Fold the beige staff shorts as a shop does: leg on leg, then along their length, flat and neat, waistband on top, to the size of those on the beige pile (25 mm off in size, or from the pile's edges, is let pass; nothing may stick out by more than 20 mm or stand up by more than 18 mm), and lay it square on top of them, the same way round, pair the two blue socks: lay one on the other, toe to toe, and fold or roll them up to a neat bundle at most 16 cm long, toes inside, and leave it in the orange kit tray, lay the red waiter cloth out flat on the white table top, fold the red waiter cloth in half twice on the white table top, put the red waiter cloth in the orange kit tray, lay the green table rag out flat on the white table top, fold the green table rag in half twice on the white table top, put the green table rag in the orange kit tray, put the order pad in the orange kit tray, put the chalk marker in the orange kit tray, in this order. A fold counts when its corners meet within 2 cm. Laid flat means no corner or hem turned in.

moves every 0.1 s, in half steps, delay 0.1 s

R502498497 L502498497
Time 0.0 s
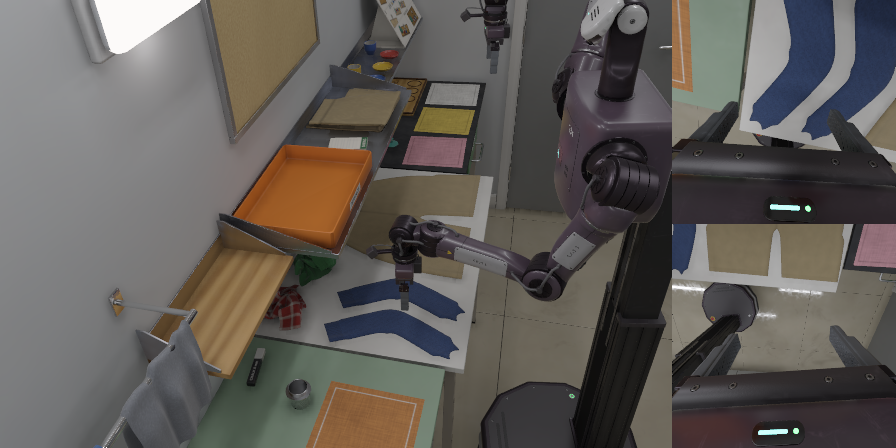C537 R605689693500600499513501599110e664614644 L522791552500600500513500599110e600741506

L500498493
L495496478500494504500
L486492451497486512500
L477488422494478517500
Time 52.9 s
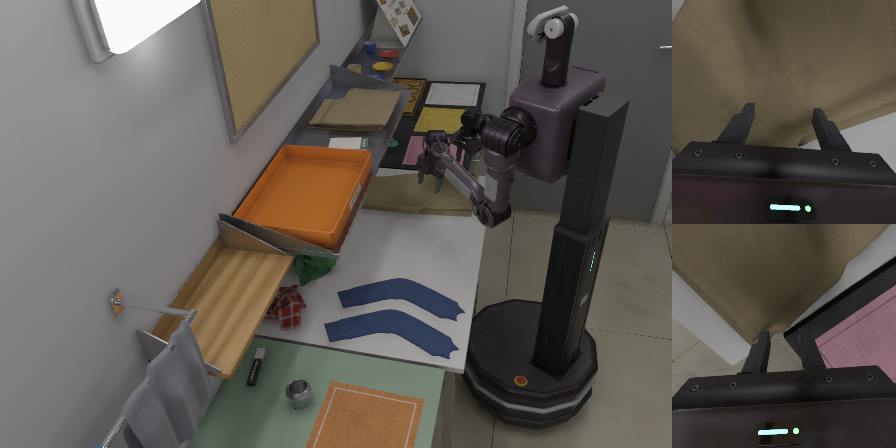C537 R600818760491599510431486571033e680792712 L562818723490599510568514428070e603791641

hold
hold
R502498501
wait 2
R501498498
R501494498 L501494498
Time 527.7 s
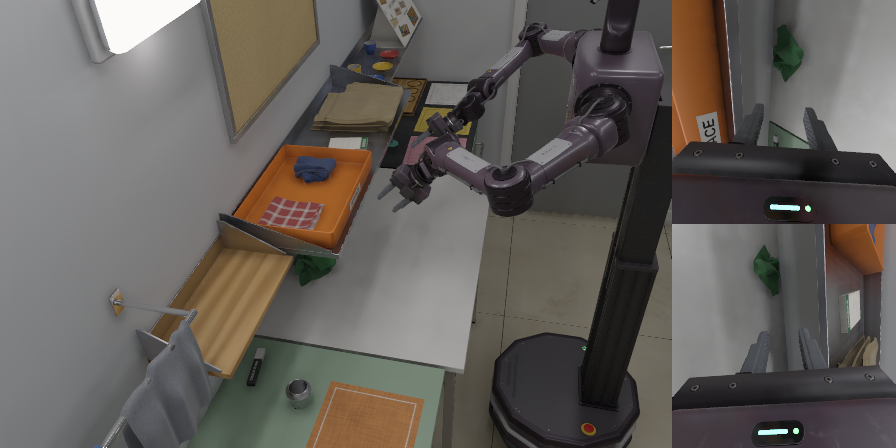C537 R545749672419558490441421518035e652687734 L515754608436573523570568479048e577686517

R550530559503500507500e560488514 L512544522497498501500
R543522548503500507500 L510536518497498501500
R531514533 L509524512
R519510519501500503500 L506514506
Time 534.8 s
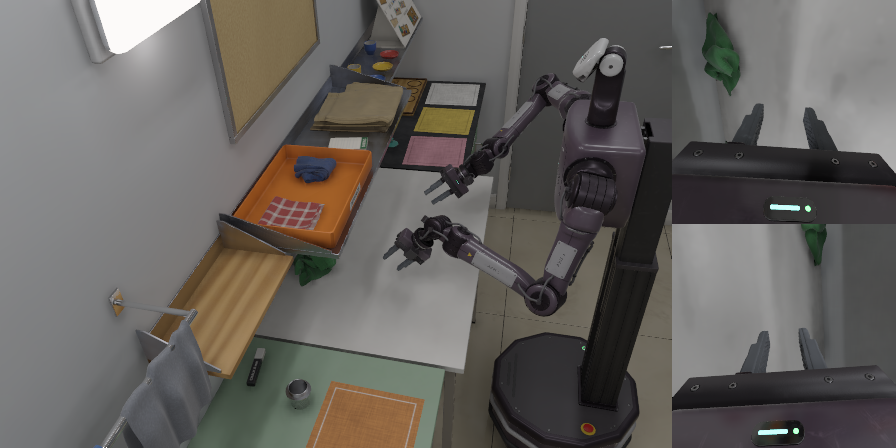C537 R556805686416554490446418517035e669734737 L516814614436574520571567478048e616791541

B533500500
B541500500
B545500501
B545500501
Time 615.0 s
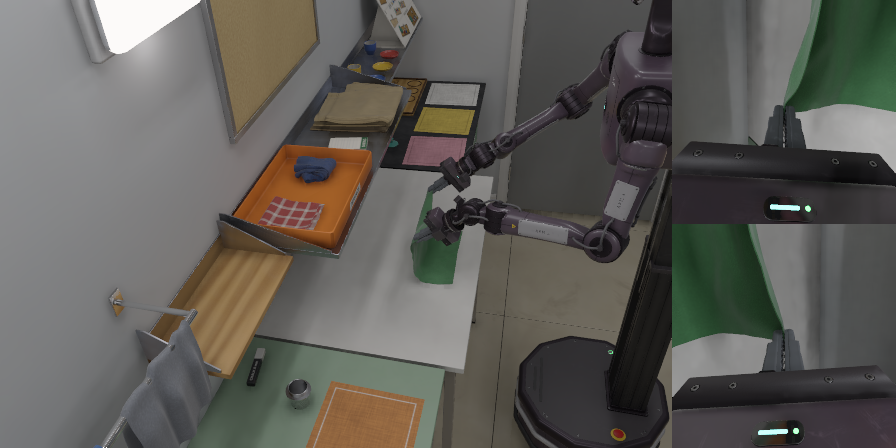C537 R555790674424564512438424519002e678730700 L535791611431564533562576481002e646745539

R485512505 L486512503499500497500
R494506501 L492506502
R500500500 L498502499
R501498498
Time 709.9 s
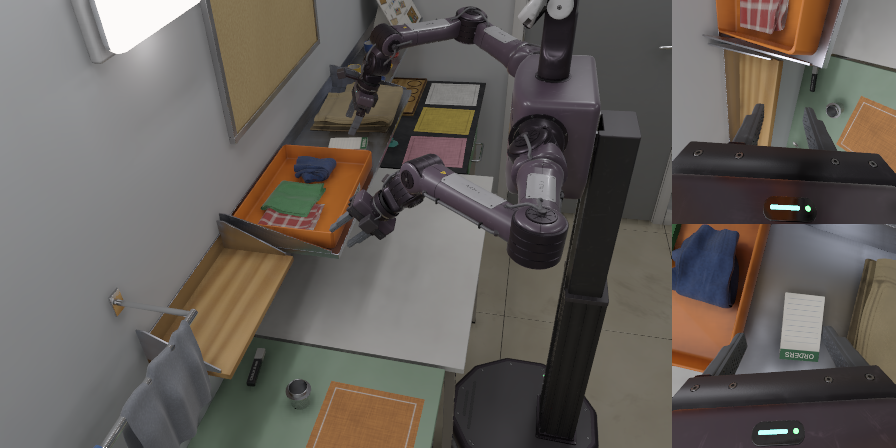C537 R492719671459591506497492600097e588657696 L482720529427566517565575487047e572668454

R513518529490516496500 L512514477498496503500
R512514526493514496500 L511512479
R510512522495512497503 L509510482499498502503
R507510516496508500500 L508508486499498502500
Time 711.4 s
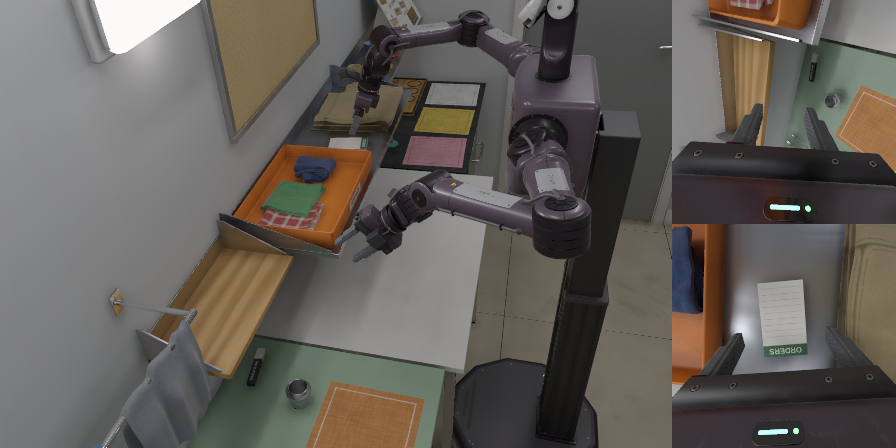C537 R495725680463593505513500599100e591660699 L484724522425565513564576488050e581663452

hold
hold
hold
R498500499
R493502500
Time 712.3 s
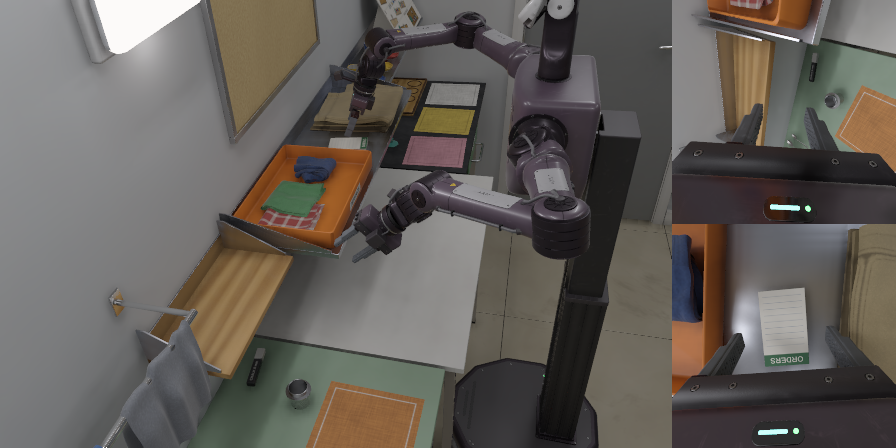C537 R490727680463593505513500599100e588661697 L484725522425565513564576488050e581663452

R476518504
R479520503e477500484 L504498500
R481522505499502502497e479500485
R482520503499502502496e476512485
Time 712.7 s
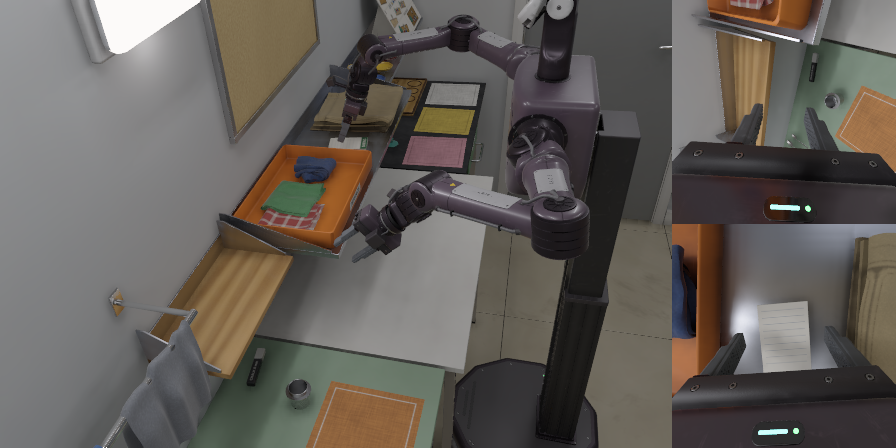C537 R484731681463593505513500599096e583662694 L484725522425565514564576488050e581663452

R486524503500500500500e478516486
R487526502e482510487
R491526504e486510489
R493524503500500500497
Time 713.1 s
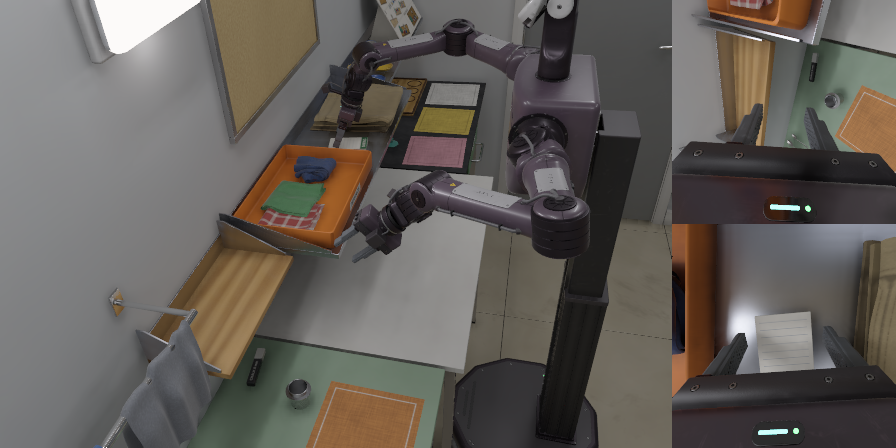C537 R480737681463593505513500599093e579664692 L484725522425565513564576488050e581662452

R497516501
R500508500
R503508499
R504508500
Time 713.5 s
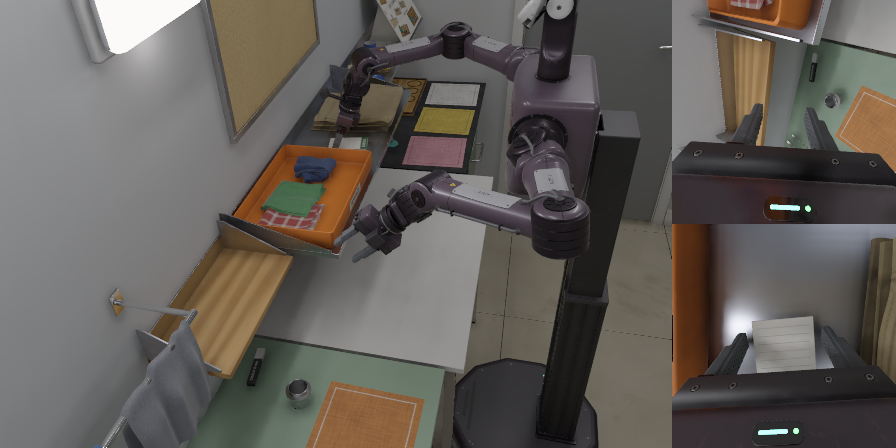C537 R479741681463593505513500599090e578665690 L484725522425565514564576488050e581663452

hold
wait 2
R502498501500500500494
hold
R504498500
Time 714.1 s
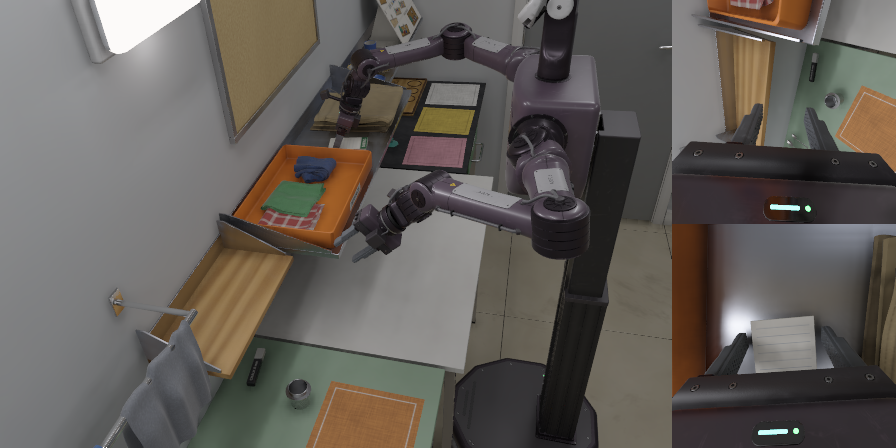C537 R479742681463593505513500599090e578666690 L484725522425565513564576488050e581663452

hold
R504498500501500503494
hold
R503500502500500500494
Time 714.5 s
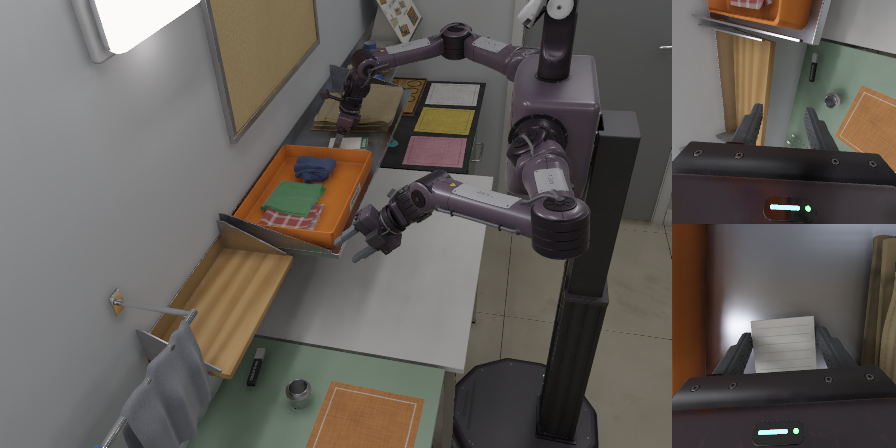C537 R479741681463593505513500599078e578666691 L484725522425565514564576488050e581663452

hold
R503498499500500500494
hold
R503498502500500500494
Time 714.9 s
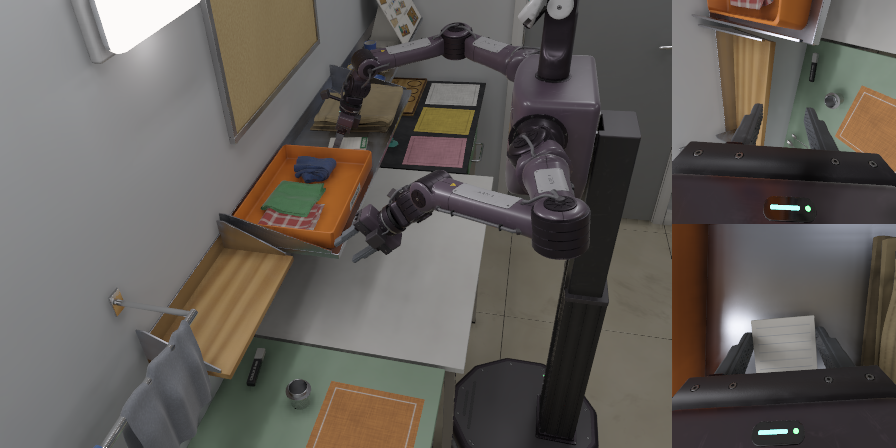C537 R479741681463593505513500599074e578666691 L484725522425565513564576488050e581663452

R503498502
hold
hold
R504494500
R504490500
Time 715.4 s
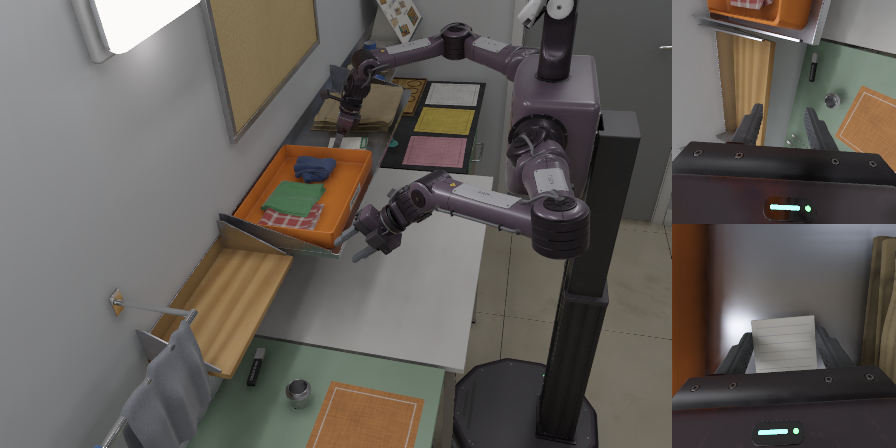C537 R479741681463593505513500599074e578666691 L484725522425565513564576488050e581663452

R504482500
R504474500
R504468500
R506464499
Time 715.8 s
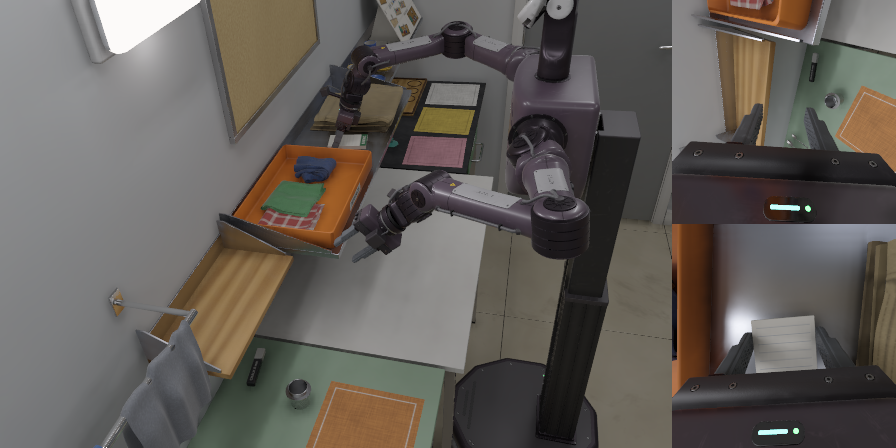C537 R479738681463593505513500599074e578665691 L484725522425565513564576488050e581663452

R506464499500498500500
R506464499
R505464496498496499500
R504464493
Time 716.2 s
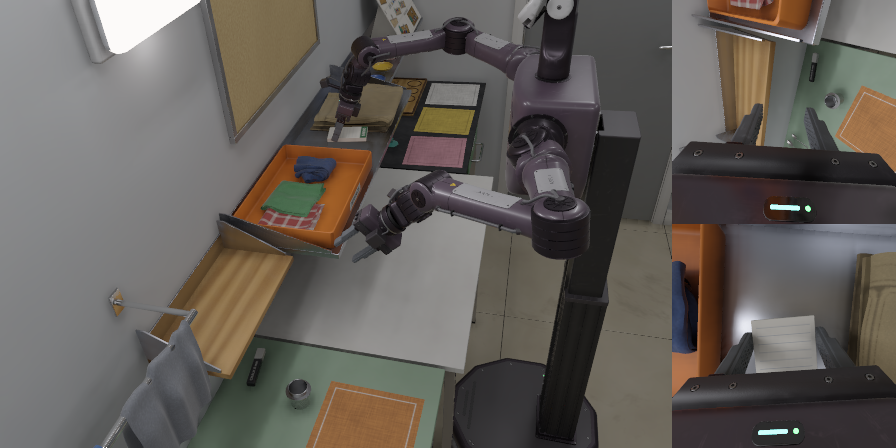C537 R480731681463593505512500599074e579662691 L484725522425565513564576488050e581663452

R506468494500498500500
R506472494500498500500
R507480497500498500500
R507488497
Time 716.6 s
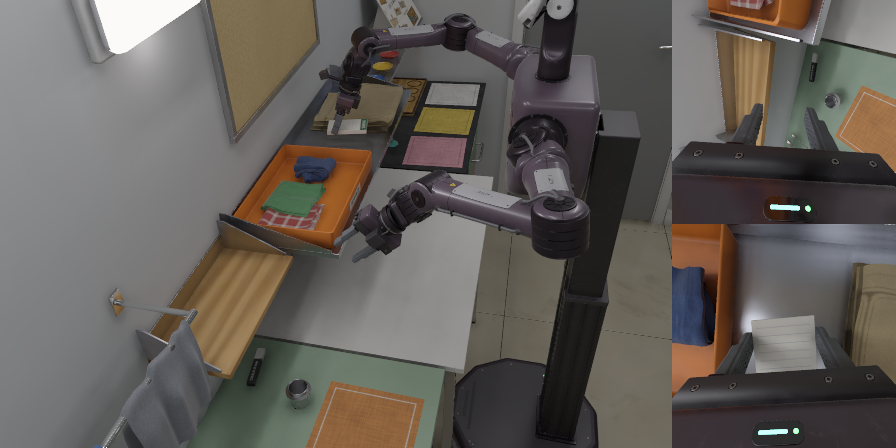C537 R480724680463593503510500600074e579659690 L484725522425565513564576488050e581663452

hold
R502496501
hold
hold
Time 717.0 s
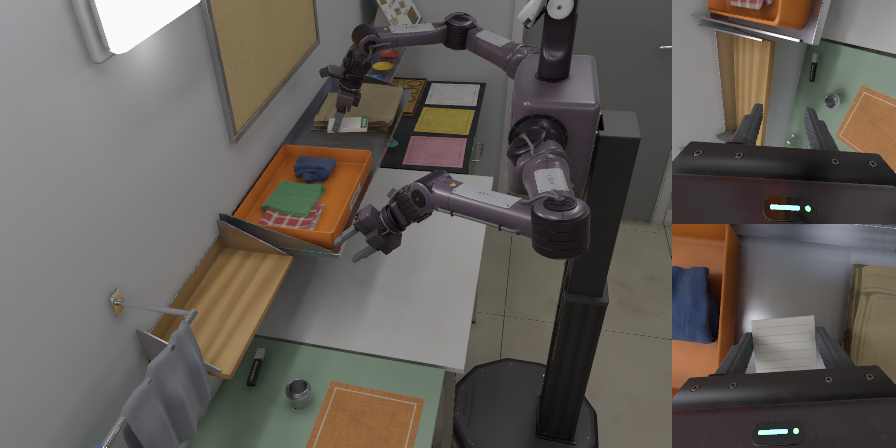C537 R480722679463593503509500600074e579659690 L484725522425565513564576488050e581663452

R505498496500498500500
R506496494500496500500
R505496489500492500500
R504494482500488500500
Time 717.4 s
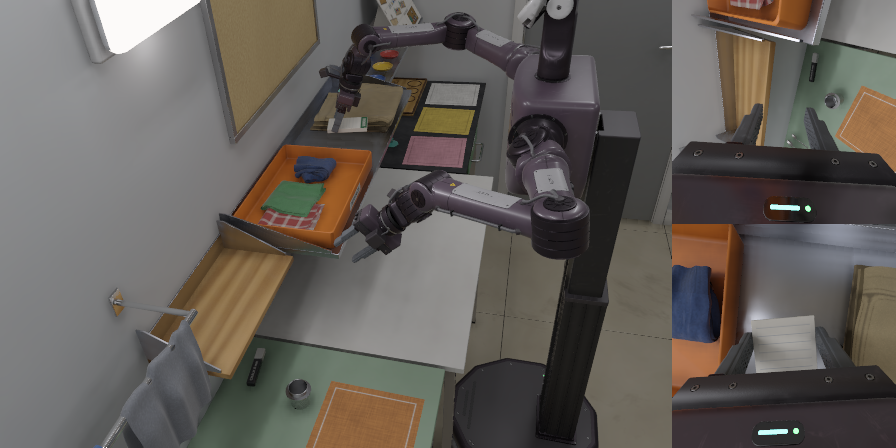C537 R480722679463593503508500600074e579658690 L484725522425565513564576488050e581663452

R504494474500482500500
R504492467500480500500e491494492
R504492463500478500500e492488490
R504494460500476500500
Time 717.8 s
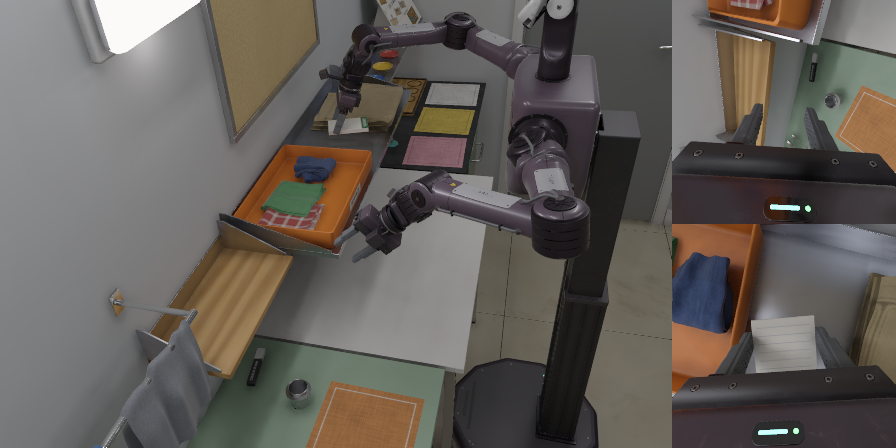C537 R480721673463593498496500600074e579658690 L484725522425565513564576488050e581663452

R506494457500474500500
R505494458500474500500
R505494458500474500500
R503496457500474500500
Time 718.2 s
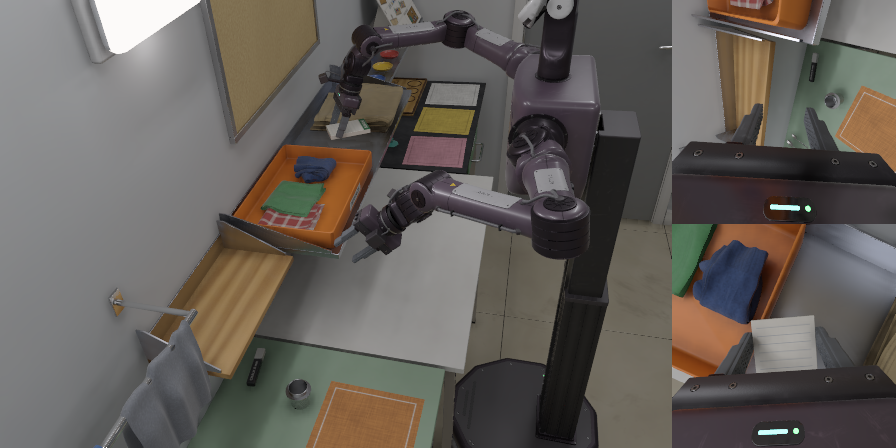C537 R480720664464593491476500597074e578656689 L484725522425565514564576488050e581663452

R502496454500474500500
R502496454500474500500
R504496455500474500500
R504498455500476500500
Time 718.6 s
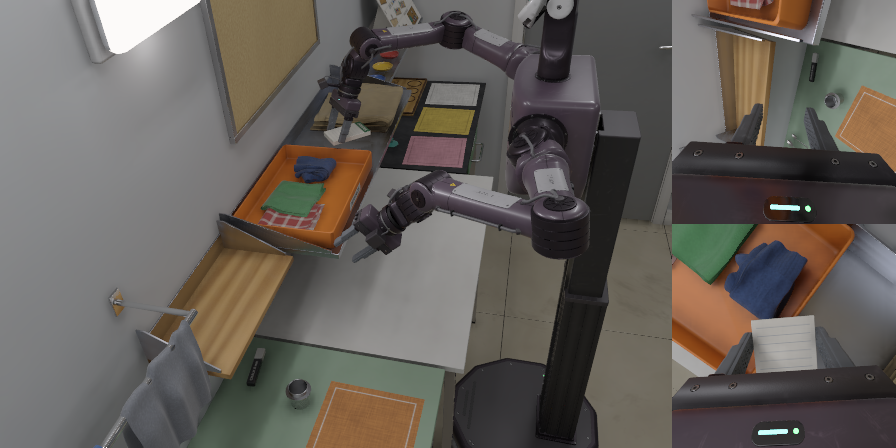C537 R480720654466593484457500591074e575656686 L484725522425565513564576488050e581663452

R504498455500476500500
R502498454500474500500
R502498454500474500500
R502500452500476500500
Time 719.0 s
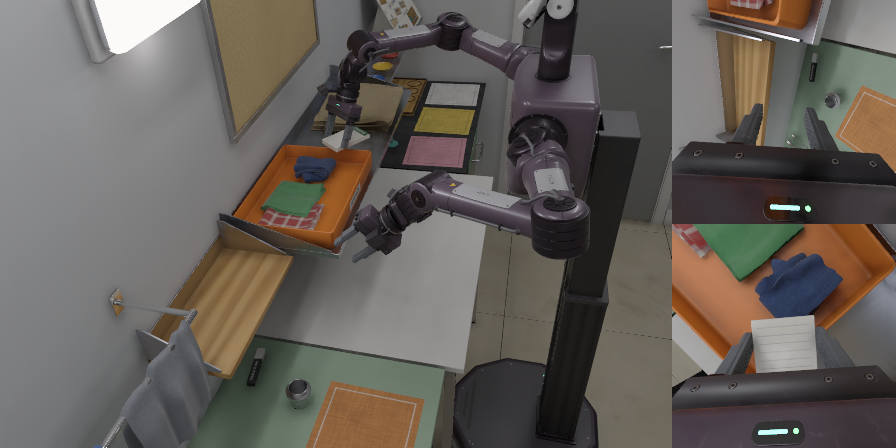C537 R480719643470593478441500580074e572655683 L484725522425565513564576488050e581663452

R503500450500476500500e480490471
R503500450499476502500
R503500450499476502500
R503502450500476500500
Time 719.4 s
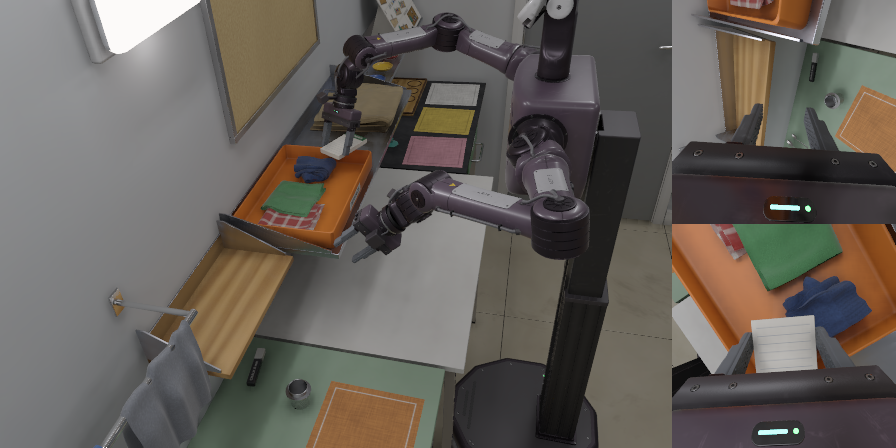C537 R480720632474593473427499568074e568654678 L484725522425565513564576488050e581663452

R503502450500474500500
R501504449500474500500
R500504451500476500500
R499504452500476500500
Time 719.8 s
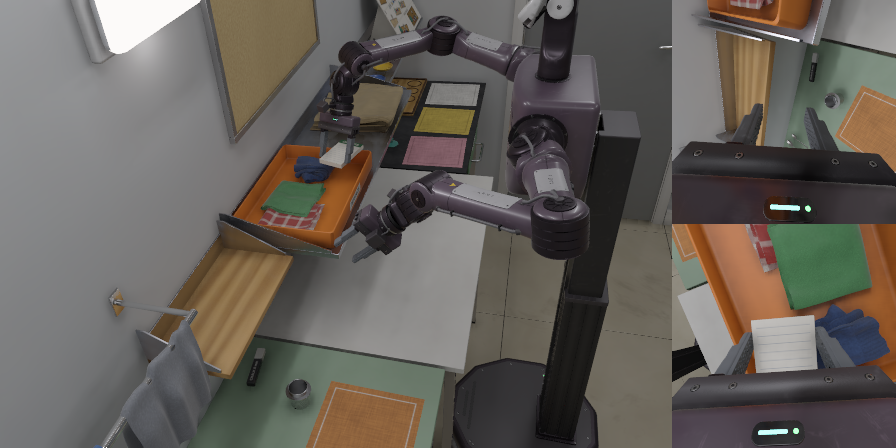C537 R479721620480593468415500552074e563654670 L484725522425565513564576488050e581663452

R500506455500476500500
R499508457500478500500
R498512461500484500500
R498518466500490500500
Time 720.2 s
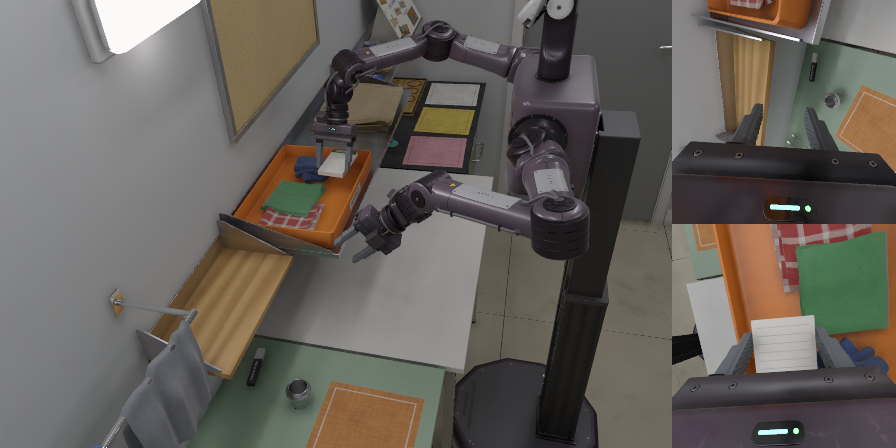C537 R478723610487593465407500536074e559654661 L484725522425565513564576488050e581663452

R500518474499494502500
R500516481499496502500
R502510489500496500500
R503504495
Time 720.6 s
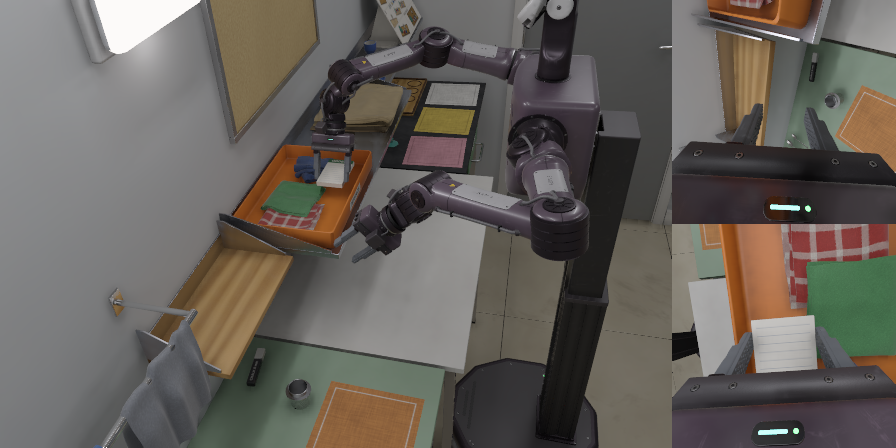C537 R476727603488593464405500530074e556656656 L484725522425565514564576488050e581663452

R504500498
R504500500
hold
hold
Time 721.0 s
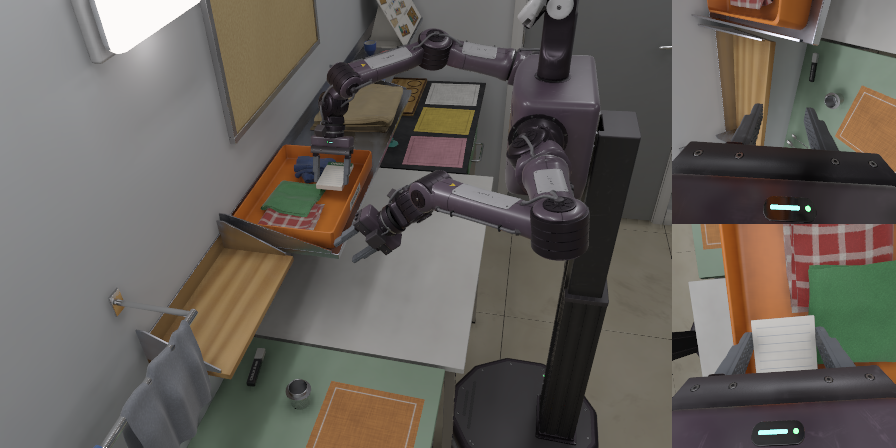C537 R476728602489593464404500529074e555657654 L484725522425565514564576488050e581663452

hold
hold
R506498501
R508498503
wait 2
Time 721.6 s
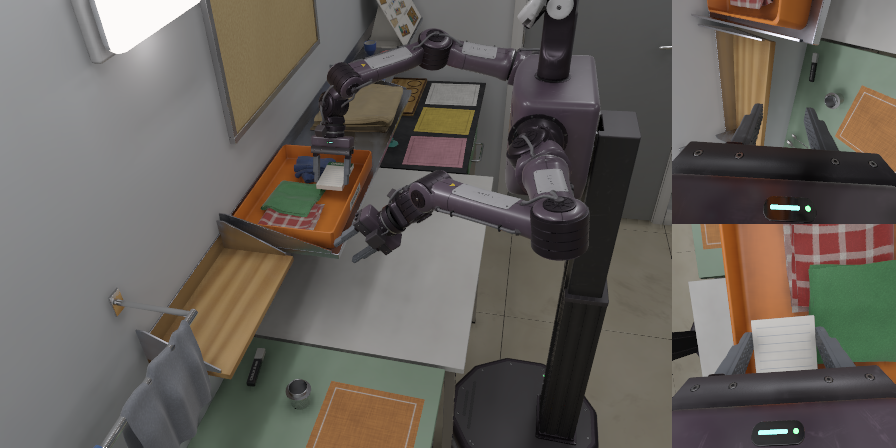C537 R476728602489593464404500529074e556657654 L484725522425565514564576488050e581663452

hold
R506506501
R509514501
R511522502
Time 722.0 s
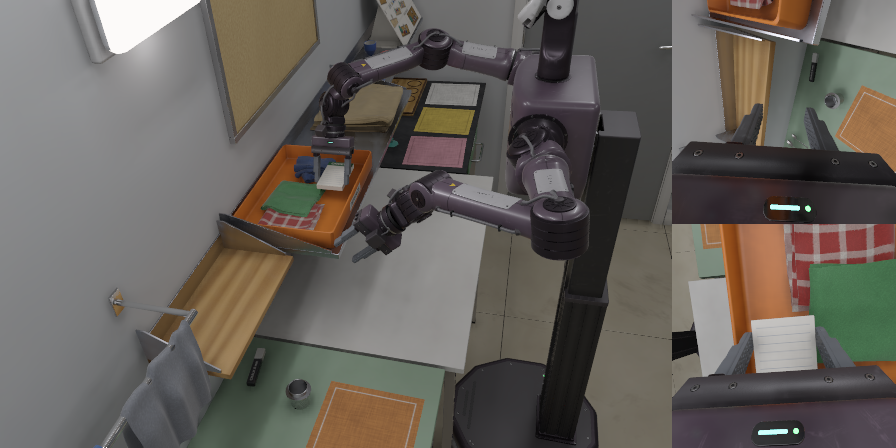C537 R477728602489593464404500529074e556657655 L484725522425565514564576488050e581663452

R511526502
R509528501
R506528501
R506524501
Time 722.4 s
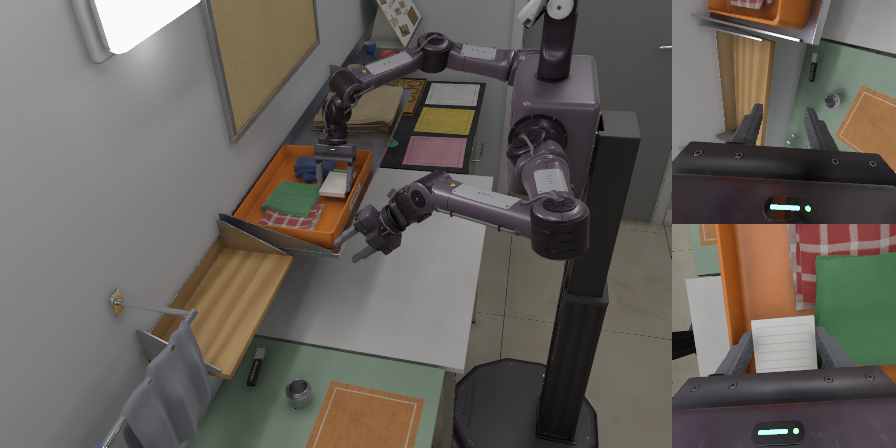C537 R478734602489593464404500529074e556660656 L484725522425565513564576488050e581663452

R506520501
R505514503
R503508502
hold
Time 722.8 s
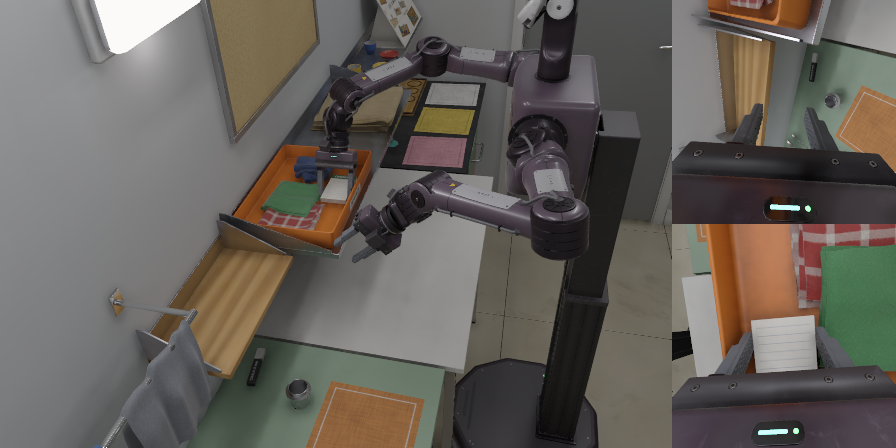C537 R478739602489593464404500529074e555663657 L484725522425565514564576488050e581663452

hold
hold
R505500503
R505502503500498500510
R504500500500498500505
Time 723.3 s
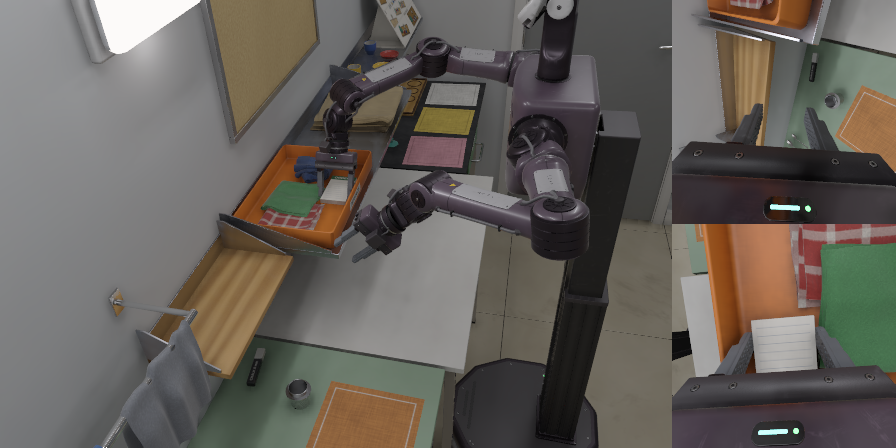C537 R478740602489593464404500529074e555663657 L484725522425565514564576488050e581663452

hold
hold
R505500503
hold
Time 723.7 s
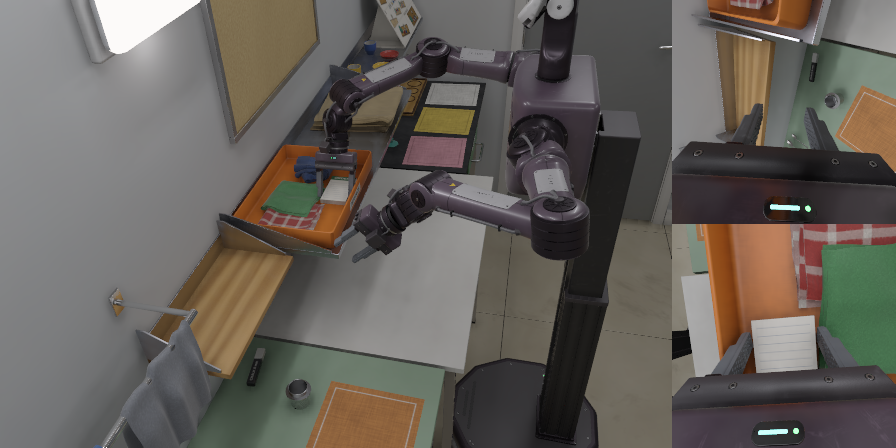C537 R478740602489593464404500529079e555663656 L484725522425565514564576488050e581663452

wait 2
R503498502
R503492502
R505486503
R505474503
R504464505e501476494
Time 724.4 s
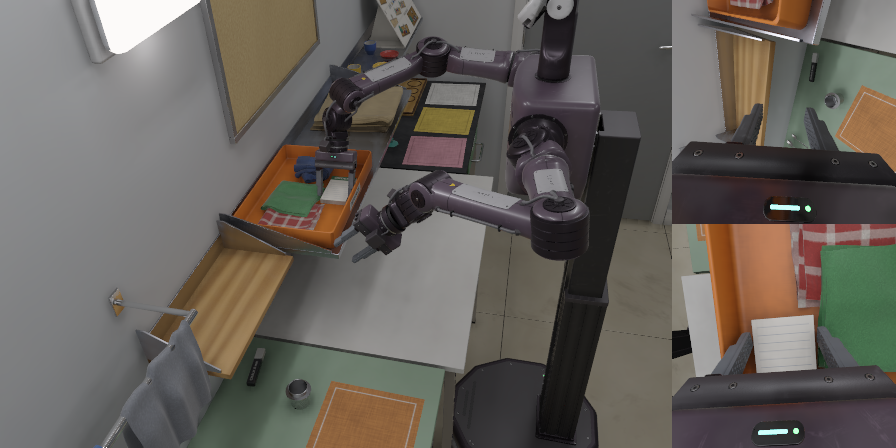C537 R478739602489593464404500528079e555663656 L484725522425565514564576488050e581663452

R504454509
R504452512
R505468508
hold
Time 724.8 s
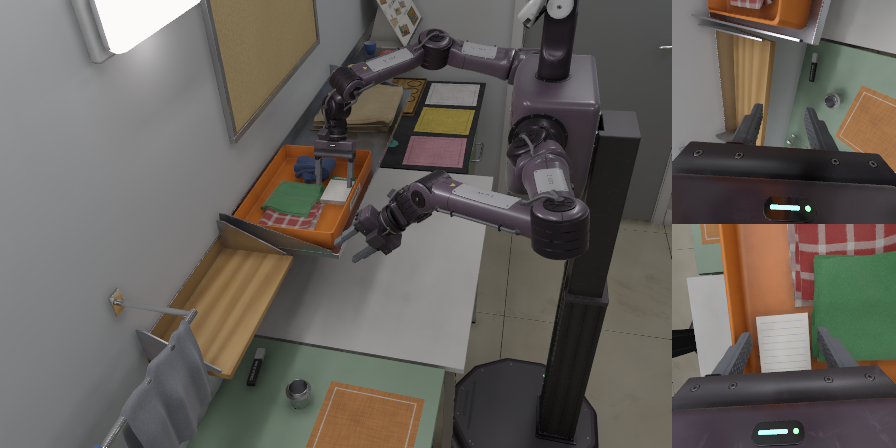C537 R478730604489593464404500529079e556657657 L484725522425565514564576488050e581663452

hold
R503500502
R505498503
R507494504499502502500
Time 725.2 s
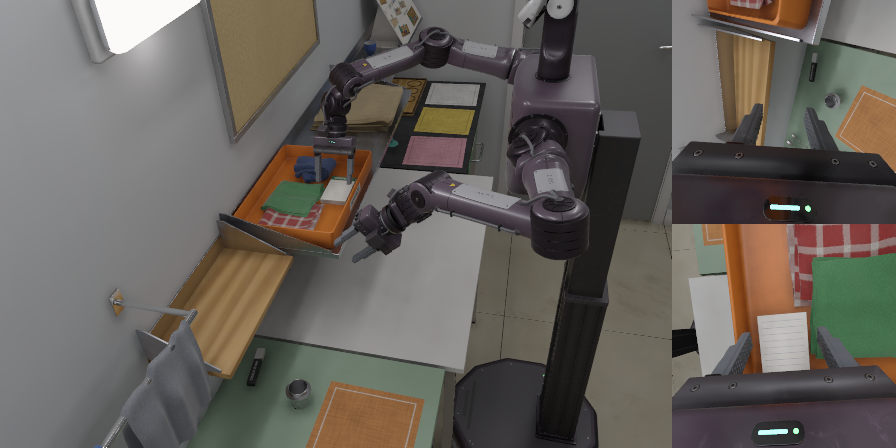C537 R478729604489593464404500529079e556656657 L484725522425565513564576488050e581663452

R507488507499504502500
R511482512497506501500
R516472517497508501500
R519464523497510501500
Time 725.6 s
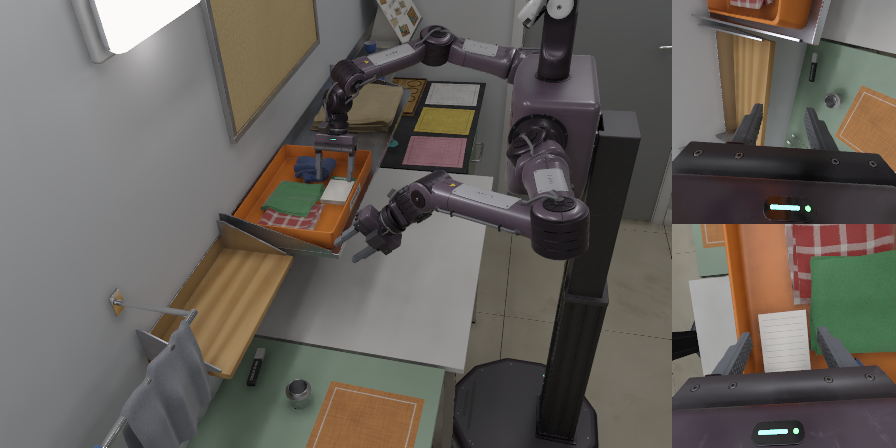C537 R479727605488592464405500531079e558656660 L484725522425565514564576488050e581663452

R523460528496512502500
R529464532493514503500
R533470537493516503500
R536476541493516503500
